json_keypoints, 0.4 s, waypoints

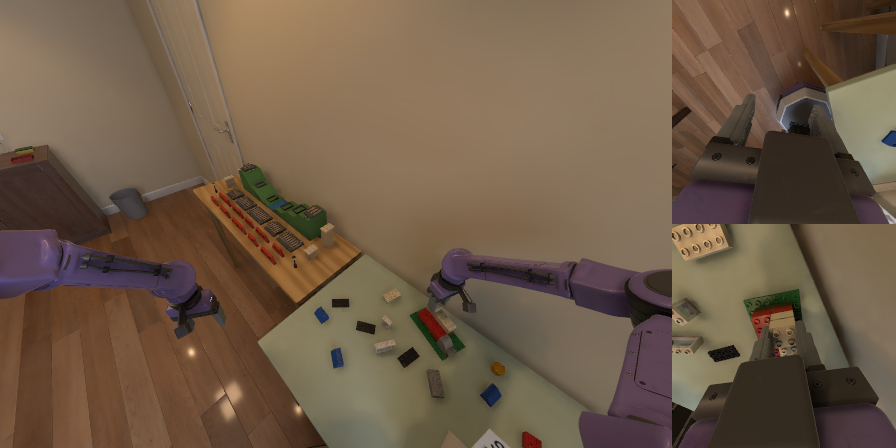R 486 -385 87, 0 -1 -100, 30 -95 1, 30. L 474 324 142, 0 0 -100, 9 -100 0, 73. Base. Camera 134 -9 772, 75 -8 -65, -11 -99 0
{"right": {"points": [485.1, -384.3, 206.9, 477.9, -361.0, 86.7, 493.2, -409.1, 87.0]}, "left": {"points": [474.0, 324.4, 261.5, 478.5, 277.9, 141.5, 469.8, 371.0, 141.5]}, "base": [0.0, 0.0, 0.000]}

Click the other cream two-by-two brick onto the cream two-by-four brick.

{"right": {"points": [485.3, -384.3, 190.7, 482.6, -375.4, 70.7, 488.7, -394.5, 70.8]}, "left": {"points": [474.3, 324.3, 261.2, 478.9, 277.9, 141.2, 470.1, 370.9, 141.3]}}
